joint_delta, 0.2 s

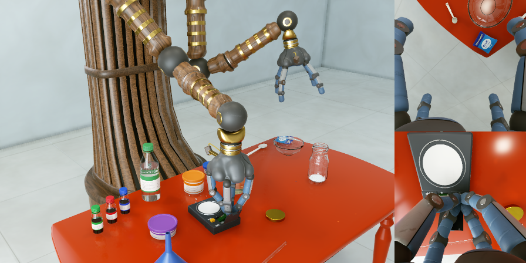R joints -43 38 69 68 -37 -84 -56, 713 -180 47, 0 -2 -100, 79 61 -1, 2, tips 0 -9 179, 10 2 181, 0 12 181, -11 2 180. L joints 104 -9 -70 129 -8 -113 51, 468 451 231, 20 11 -97, 1 -99 -11, 195, tips 0 110 179, 110 0 179, 0 -110 179, -110 0 179. Torso joints 216. Camera 1439 -895 689, -72 59 -37, 64 77 -2

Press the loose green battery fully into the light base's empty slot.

R510496504477509520496498t500507497i488498494m501487493r512498494 L503506492501503495507500 T498
